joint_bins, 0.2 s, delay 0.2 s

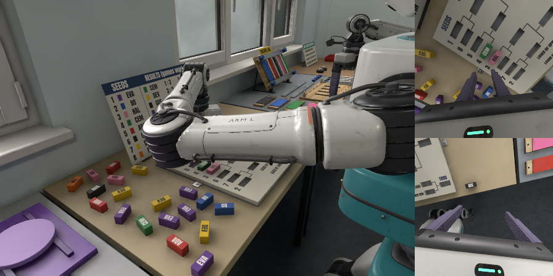R joints 102 88 -85 118 -82 105 -139, 340 -419 176, 0 0 -100, -19 -98 0, 128. L joints 79 30 -74 85 79 -99 16, 518 157 83, 0 0 -100, -60 -80 0, 43. Torso joints 309. Base. Camera -16 611 488, 67 -61 -43, -69 -73 -4

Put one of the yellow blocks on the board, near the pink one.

128 128 128 128 128 128 128 255 123 140 136 132 126 126 190 85 128 128 128 128
